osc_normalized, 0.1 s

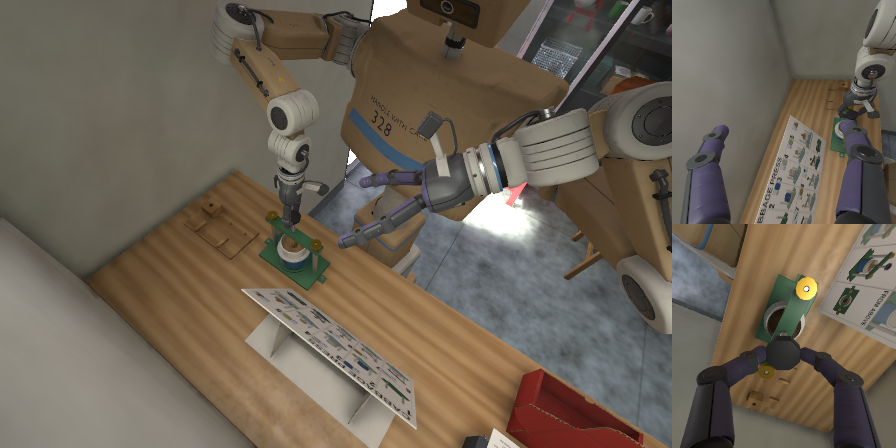R 334 -112 235, 0 0 -100, 85 53 0, 34, tips 0 -26 145, 0 24 146. L 406 131 559, 54 -61 -58, -83 -49 -26, 126, tips 0 75 146, 0 -74 147. Base. Camera 648 287 902, -46 -37 -81, -71 69 9

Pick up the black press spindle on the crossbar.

[0.000, 0.000, 0.000, 0.000, 0.000, 0.000, 0.70, 0.000, 0.000, 0.000, 0.000, 0.000, 0.000, 0.000, 0.000, 0.000, 0.000, 0.000, 0.000, -1.00, 0.000, 0.000, 0.000, 0.000, 0.000, 0.000, 0.000, 0.000, 0.000]
